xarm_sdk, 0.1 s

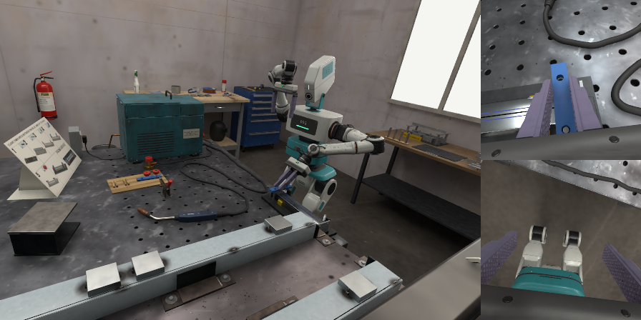R 373 -4 383, 0 0 -100, 0 -100 0, 128. L 619 254 88, 74 -12 -67, -17 -99 -1, 25. Base. Camera 1587 998 719, -63 -68 -39, -76 65 10
right.set_servo_cartesian([373.1, -4.3, 382.8, -180.0, 0.0, 0.0])
right.set_gripper_position(850)
left.set_servo_cartesian([619.4, 254.5, 87.8, -179.3, -48.3, -10.2])
left.set_gripper_position(163)
base.move(0.0, 0.0, 0.0)

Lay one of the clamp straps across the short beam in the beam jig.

right.set_servo_cartesian([372.9, -4.4, 382.9, -179.9, 0.0, 0.0])
left.set_servo_cartesian([619.5, 254.5, 79.6, -179.4, -48.3, -10.2])
left.set_gripper_position(66)
base.move(0.1, 0.0, 0.0)
